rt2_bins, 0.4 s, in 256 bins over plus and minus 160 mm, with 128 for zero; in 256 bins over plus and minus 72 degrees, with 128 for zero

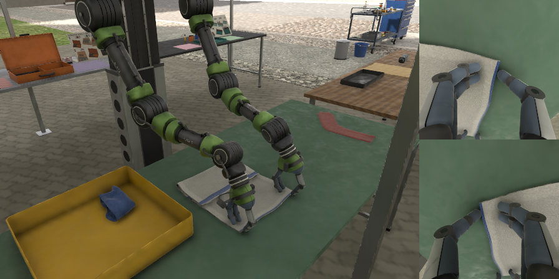R 689 -155 18, 0 0 -100, -99 15 0, 29, tips 0 -23 145, 12 23 146, -12 23 146. L 694 96 18, 0 0 -100, 99 13 0, 29, tips 0 23 145, 12 -23 146, -12 -22 146. Base. Camera 1155 -709 705, -65 60 -47, 69 73 -3

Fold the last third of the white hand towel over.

0 123 129 128 128 128 128 255 128 146 120 128 114 123 128 114 123 124 127 128 128 128 128 215 128 124 129 128 131 128 128 131 128 128 128 128
